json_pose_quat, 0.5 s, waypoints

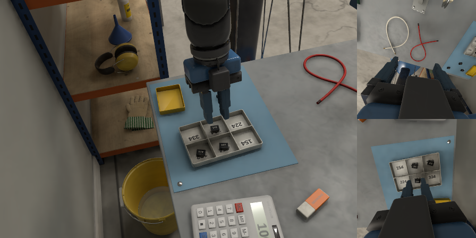R 579 -450 59, 24 -2 -97, -6 -100 0, 24. L 554 -98 210, 0 0 -100, 0 -100 0, 94. Camera 953 -629 528, -63 17 -76, 34 94 -8
{"right": {"position": [0.579, -0.450, 0.059], "rotation": [0.004, 0.992, -0.030, 0.121], "gripper": 0.024}, "left": {"position": [0.554, -0.098, 0.210], "rotation": [0.000, -1.000, 0.000, 0.000], "gripper": 0.094}}

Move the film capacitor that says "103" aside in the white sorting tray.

{"right": {"position": [0.579, -0.450, 0.047]}, "left": {"position": [0.554, -0.098, 0.197]}}
